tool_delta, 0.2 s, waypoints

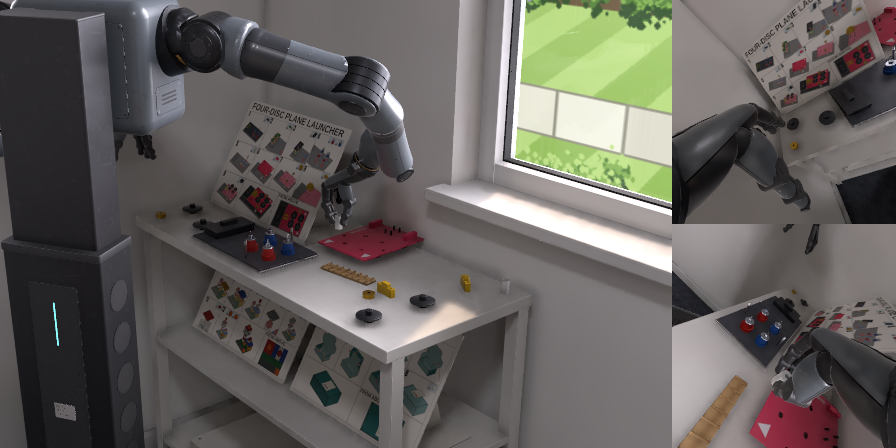R 8 740 2069, 0 100 0, -76 0 65, 10, tips 17 32 123, 25 58 125, 6 59 124, -13 42 58. L -494 654 2254, 0 100 0, -63 0 -77, 96, tips 17 13 122, 29 -106 123, 6 -107 125, -18 -107 121. Base. Camera 849, 0 34 94, 100 0 0

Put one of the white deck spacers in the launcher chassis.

R505561500500500473490t501506498i500497499m500498499r500500501 L500500500500500500500t500500500i500500500m500500500r500500500 B500500500
